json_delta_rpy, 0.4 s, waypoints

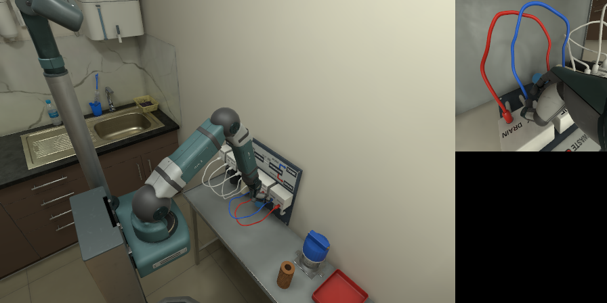R 613 46 986, 66 -46 -60, -11 72 -68, 6, tips 18 32 106, 18 62 107, 6 44 72. Base. Camera -50 -564 1933, 45 67 -59, 84 -55 3

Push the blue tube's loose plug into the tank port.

{"arm": {"position": {"x": -50.7, "y": 15.4, "z": 45.1}, "rotation": {"roll": 5.2, "pitch": -1.1, "yaw": -6.8}, "grip": 0.31, "thumb": {"thumb_x": -3.0, "thumb_y": -15.0, "thumb_z": 1.0}, "index": {"index_x": -2.1, "index_y": 17.2, "index_z": 0.0}, "middle": {"middle_x": 0.0, "middle_y": 0.0, "middle_z": 2.0}}, "base": {"forward": -0.4, "left": 0.0, "turn_left": 0.0}}
